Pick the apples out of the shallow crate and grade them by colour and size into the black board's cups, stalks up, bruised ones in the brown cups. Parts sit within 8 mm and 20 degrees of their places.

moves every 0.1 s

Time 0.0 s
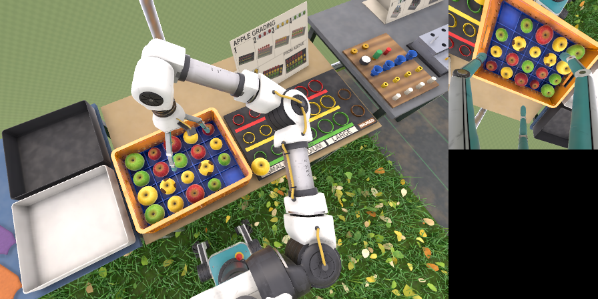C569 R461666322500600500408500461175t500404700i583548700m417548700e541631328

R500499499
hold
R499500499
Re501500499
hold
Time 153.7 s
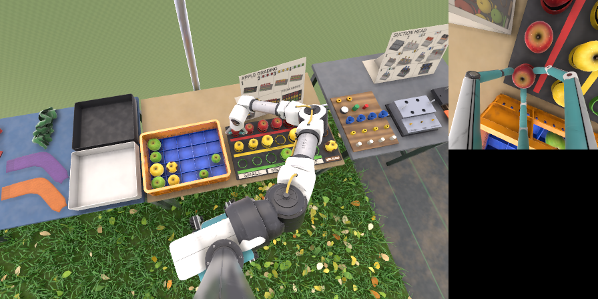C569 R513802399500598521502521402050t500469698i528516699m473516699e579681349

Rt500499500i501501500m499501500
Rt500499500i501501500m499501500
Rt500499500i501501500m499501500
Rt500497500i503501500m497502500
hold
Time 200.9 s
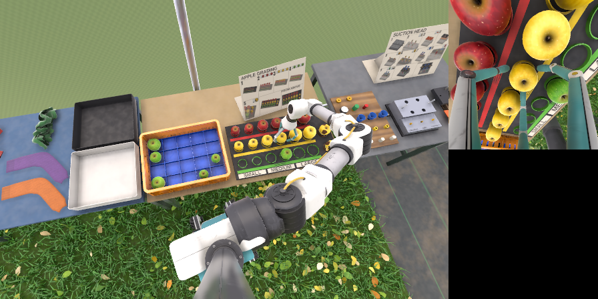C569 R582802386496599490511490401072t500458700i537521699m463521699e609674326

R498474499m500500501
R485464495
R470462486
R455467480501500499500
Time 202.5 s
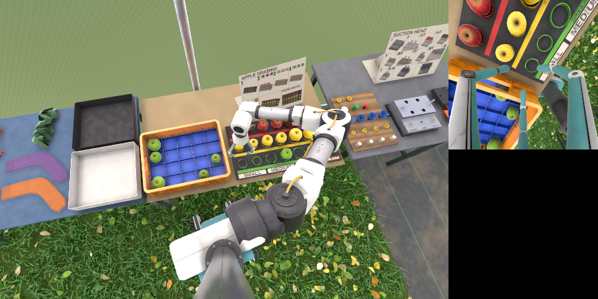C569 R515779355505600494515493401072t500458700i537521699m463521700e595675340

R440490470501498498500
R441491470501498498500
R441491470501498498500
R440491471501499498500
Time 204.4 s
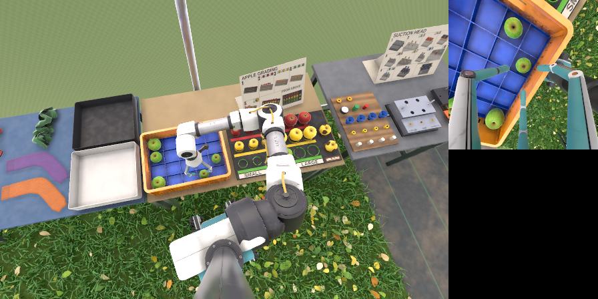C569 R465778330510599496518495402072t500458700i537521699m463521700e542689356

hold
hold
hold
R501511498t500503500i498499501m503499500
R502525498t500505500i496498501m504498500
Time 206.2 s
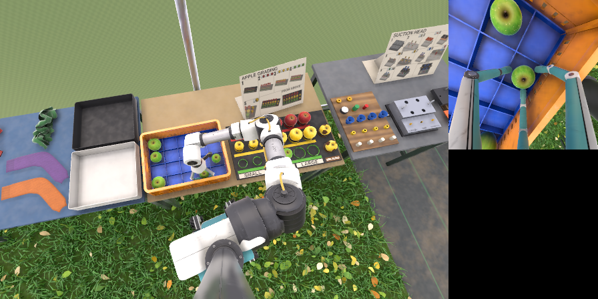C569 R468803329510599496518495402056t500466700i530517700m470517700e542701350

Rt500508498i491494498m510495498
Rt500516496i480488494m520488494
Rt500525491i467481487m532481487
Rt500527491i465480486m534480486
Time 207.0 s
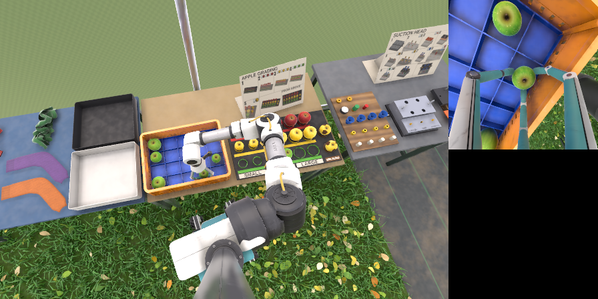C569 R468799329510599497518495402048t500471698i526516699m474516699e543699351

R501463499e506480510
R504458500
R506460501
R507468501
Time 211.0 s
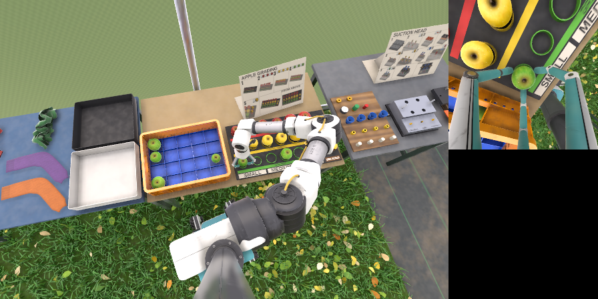C569 R523803348510599496518495402056t500466698i529518699m470518699e591684340

Rt500498500
Rt500498501i502501500m498501500
Rt500498501i502501500
Rt500498501
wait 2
R498487499t500494500i505502500m495503500
R498473499e507486500
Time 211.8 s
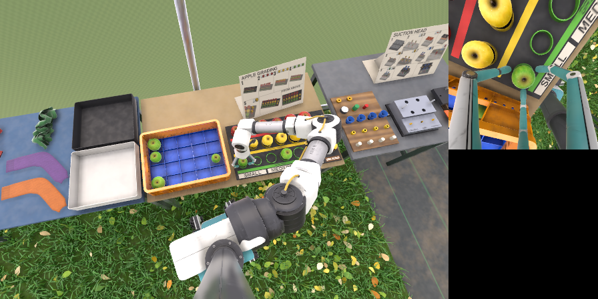C569 R523801348510599496518495402067t500460699i534520699m466520699e591683340

R495456500e510479500
R491446500e508476502
R479444500500498500500
R466448500500497500500
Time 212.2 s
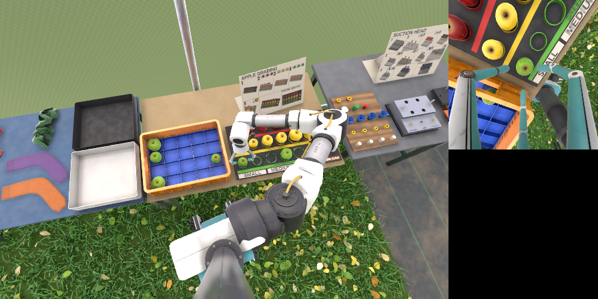C569 R518783349509600497520495402072t500458699i537521699m463521699e593676341

R452460501501495501500
R442473501501493501500
R437486501502491501500
R435493500502489502500
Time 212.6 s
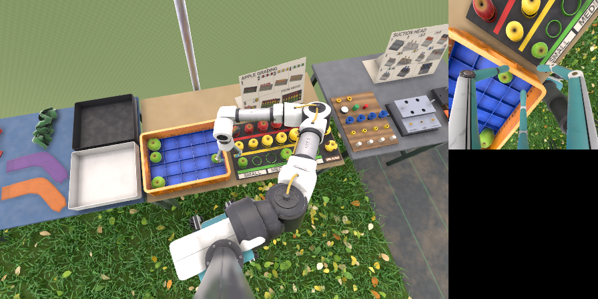C569 R499774349508600499528497404072t500458699i537521699m463521699e580677349

R434498500502489502500
R434500500503489503500e446508517
R434501500503489503500
R435501500503488503500
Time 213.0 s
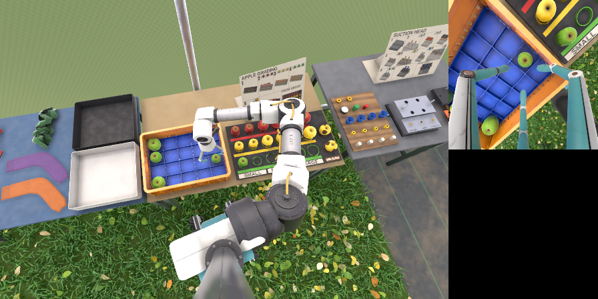C569 R476775350505600503541501409072t500458699i537521699m463521699e560681356

R435500500502488503500
R435500500502489504500
R435501501502489504500
R435501501502489504500
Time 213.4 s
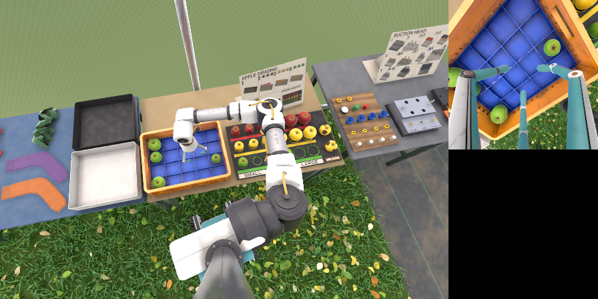C569 R453775351501600505554504416072t500458699i537521699m463521699e540684358

R435501501502489503500
R434501500502489504500
R434501500502489504500
R435501500502489504500
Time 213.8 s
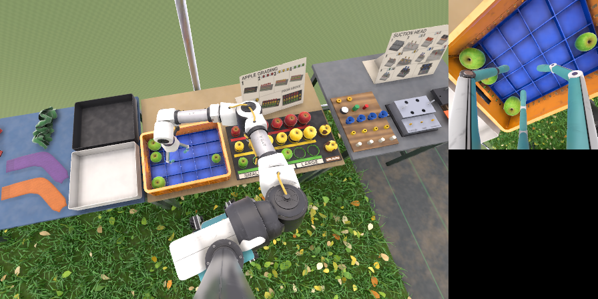C569 R429776352497600506564507424072t500458699i537521699m463521699e521685356

R435501501502490503500
R436501501501492503500
R441502501501495502500
R449502500501497502500
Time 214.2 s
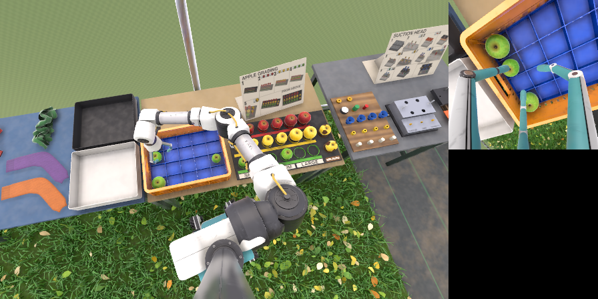C569 R408777353494600507571509430072t500458699i537521699m463521699e502686349

R461503500
R473503500
R486502500
hold
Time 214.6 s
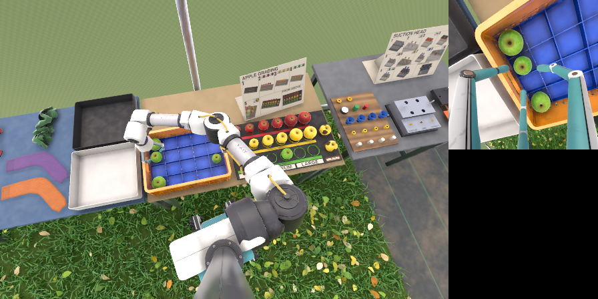C569 R399778353493600507571510431072t500458699i537521699m463521699e492686344

hold
hold
R499512500
R498525501
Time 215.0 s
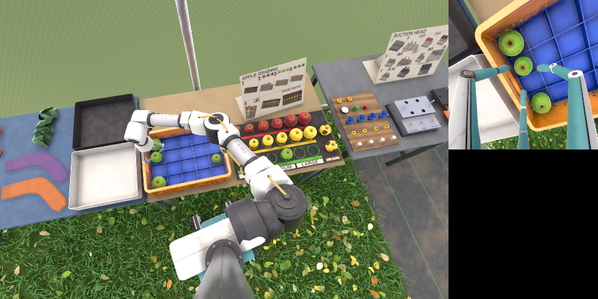C569 R399780354492599507571510431072t500458699i537521699m463521699e491687344

R497540502
R497545502
R497544502
R498537501
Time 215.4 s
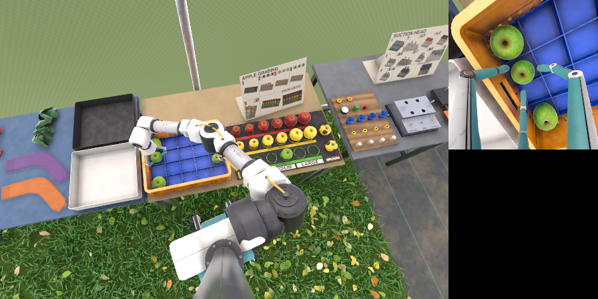C569 R398796355493600507571510431072t500458699i537521699m463521699e487693337

R498527501
R499519501
R499510499
R500504499
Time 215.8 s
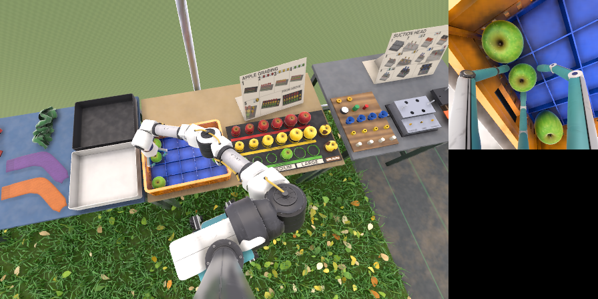C569 R397803355493599507571510431072t500458699i537521699m463521699e484697333

hold
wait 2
Rt500503500i498499500m502499500
Rt500508500i493496500m507496500
Rt500502500i497498500m503498500
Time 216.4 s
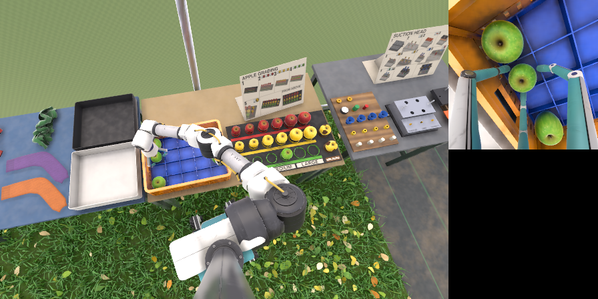C569 R397803355492599507571511431067t500461699i535520699m465520699e485697333

Rt500511498i486492497m514491497
Rt500520495i475486493m525485493
Rt500528493i466481489m535480489
R499497498t500526493
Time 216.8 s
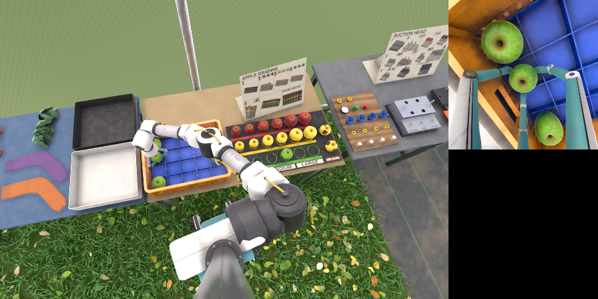C569 R398803355492599507571511431058t500465698i530517698m469518699e485697333

R499488498t500524494m534481489
R500477499
R506463502i467481489
R514454505
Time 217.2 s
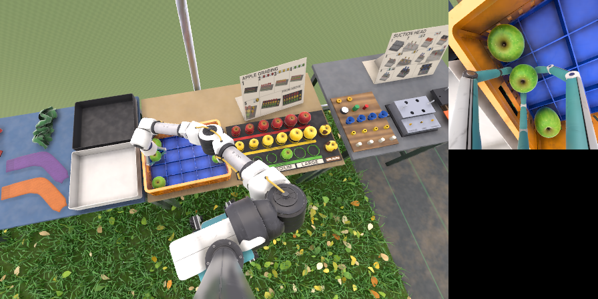C569 R398796355492599508571511431057t500466698i530517698m470518699e487694337

R528455512500499500500
R540462516
R542474516499498499500
R535484513
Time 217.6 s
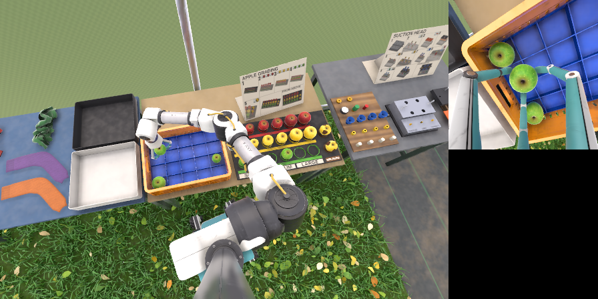C569 R410783361492599508572511432057t500466698i530517698m470518699e502688348

R520492506
R508496502
R501498499
hold
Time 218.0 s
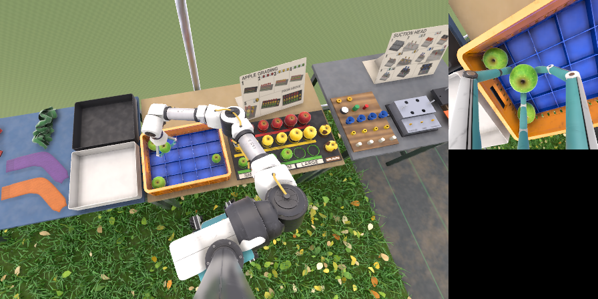C569 R414781362492599507573510432057t500466698i530517698m470518699e506687351

hold
hold
R511496503501499500500
R524494508501498500500
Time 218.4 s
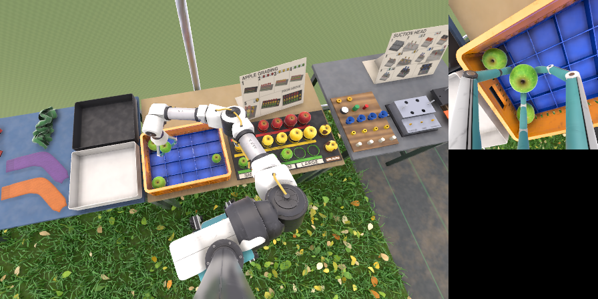C569 R417781363493599507573510433057t500466698i530517698m470518699e507687351

R542492514500497500500
R554492516500496500500i466482489
R562492517500495500500
R565491516500494500500
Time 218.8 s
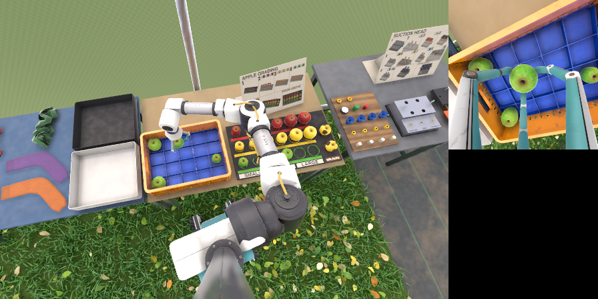C569 R435778369492599507577511437057t500466698i530518698m469518699e525685356

R565491514499494500500
R565491512499494500500
R565491510499494499500
R566491508500494499500
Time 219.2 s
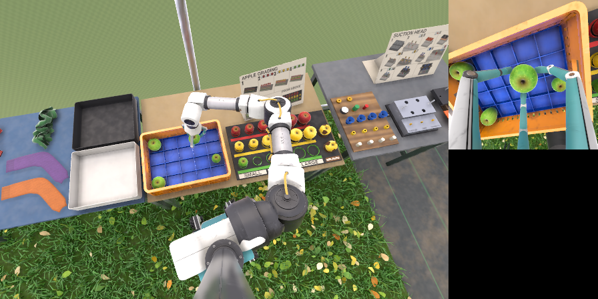C569 R458776374491599506581511442057t500466698i530518698m469518699e547682358

R566491505500494499500
R566492503500494499500
R566492501500494499500e561485485
R567491500499494500500e561483481
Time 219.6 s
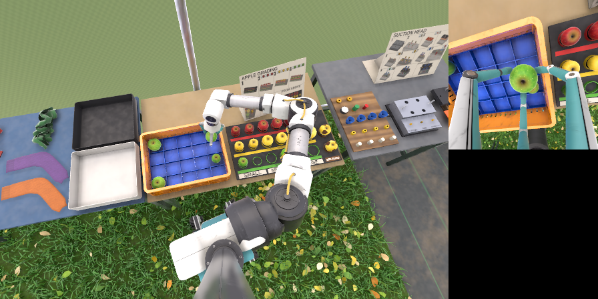C569 R481773375491599506585511449057t500466698i530518698m469518699e569677354

R567491498499494500500
R567490495500495500500
R566491492500494499500
R566491491500494499500
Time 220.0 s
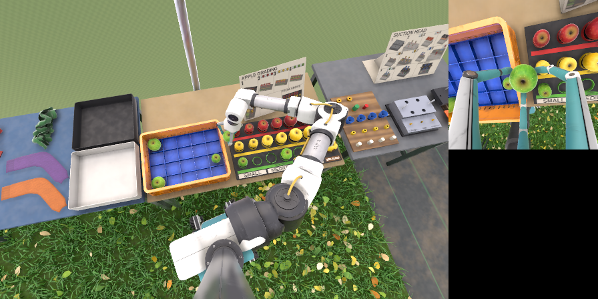C569 R505770374490599505589511455057t500466698i530518698m469518699e590671345

R565491489499494499500t500523495m535482488
R565491487500495500500
R565491484500494500500
R565492482500494500500
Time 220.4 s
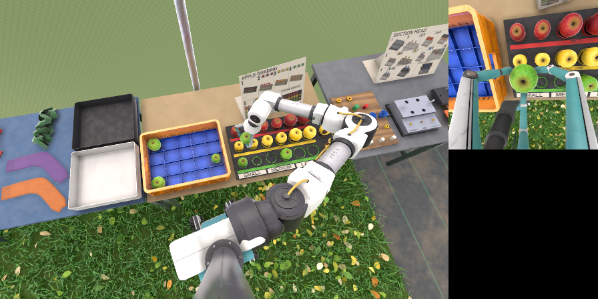C569 R528768370490599504592511461057t500466698i530518698m470519699e608665331

R564493481500495499500
R563495479500496499500
R562501477499497499500
R560509476499497500500
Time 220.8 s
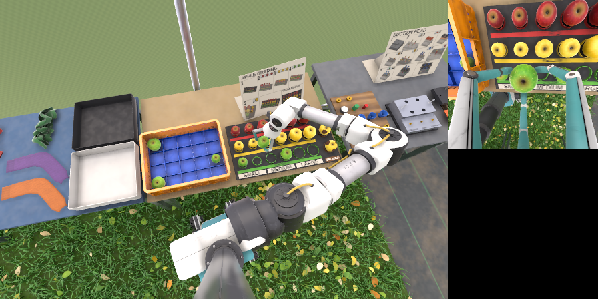C569 R550767363490599504593510466057t500466698i530518698m470519699e621658314

R553523477
R544536480
R529547486
R516552492
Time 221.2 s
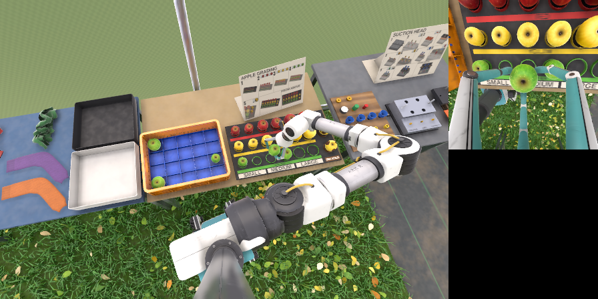C569 R565781357490599503594511467057t500466698i530518698m470519699e625655305

R506550496
R502544498
R500536498
R499529498t500522495i465483489
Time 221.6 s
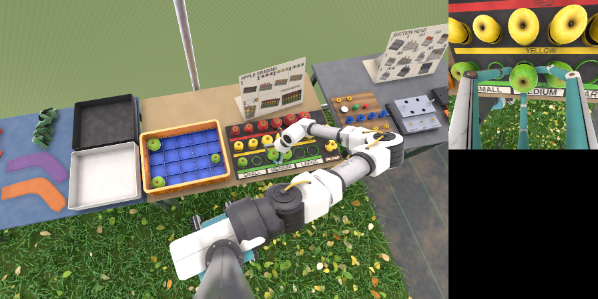C569 R566797356490599503594511467057t500466698i530518698m470519699e621661312

R499522499
R499515499
R499508499
hold
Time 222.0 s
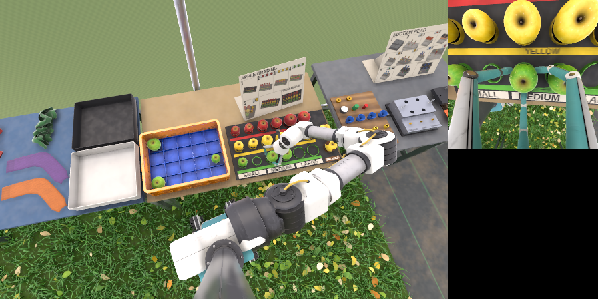C569 R566802357490599503594511467057t500466698i530518698m469518699e619664314

R499499498
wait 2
Rt500511498i482491496m518491496
Rt500499500i500500501m500500501
Ri501500500m499500500
Rt500499500i501501500m499501500
Rt500499500i501501500m499501500
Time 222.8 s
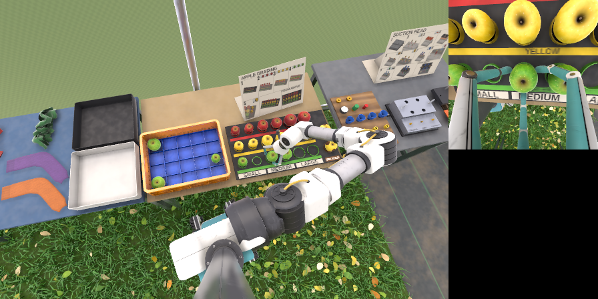C569 R566802357490599503594510467062t500464698i532519699m467520699e619664315

Rt500498500i501501500m498501500
Rt500495501i504502500m496502500
Rt500494501
Rt500496501m498501500
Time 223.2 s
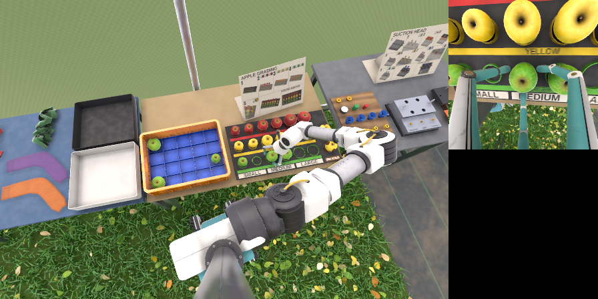C569 R566802357490599503594511467070t500459699i535521699m464521699e619664315

hold
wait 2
R500487499
R499475499
R486464502501498499500
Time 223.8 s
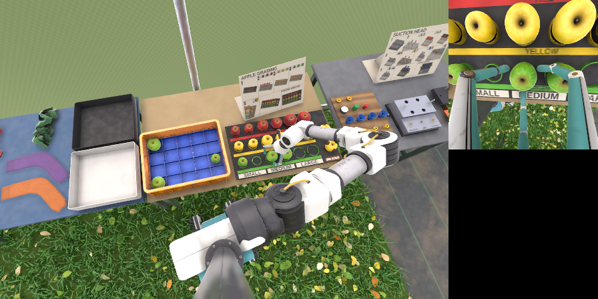C569 R566799356490599503594511467072t500457699i536521699m464522699e620662313

R469461504500496499500
R453465508500493499500
R443472509499490498500e484508526
R438479508499488497500e477511535
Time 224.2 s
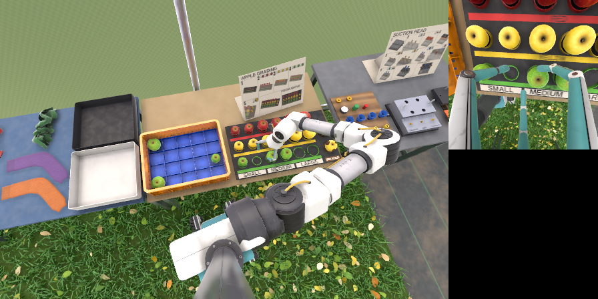C569 R553787359491600503596510474072t500458699i536521699m464522699e618662316

R436483506499487497500
R435486504500486497500
R435487501500486497500
R434487498500486497500
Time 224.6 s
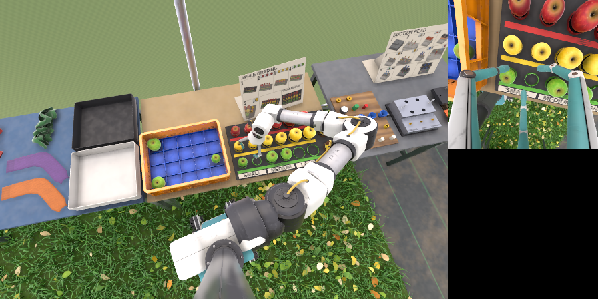C569 R530782361494600501599506491072t500458699i536521699m464522699e607668331

R434486496500486497500
R435486493500486497500e453510537
R435487490500486497500
R436488488500487497500
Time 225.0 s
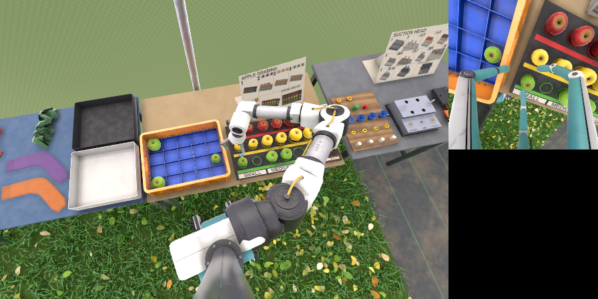C569 R508778359498600500600502508072t500458699i536521699m464522699e590672344

R437491486500489498500
R443494485501492499500
R451499485
R468506489
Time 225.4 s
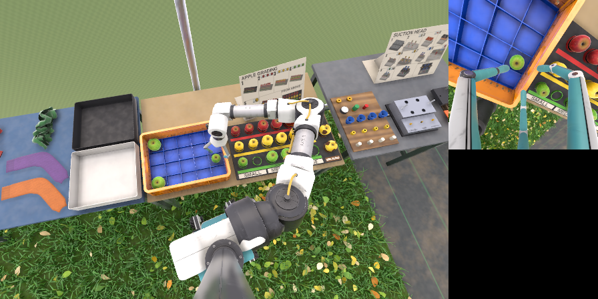C569 R488776355500600500598500519072t500458699i536521699m464522699e573676353

R484512494500500500500
R495511498
hold
hold
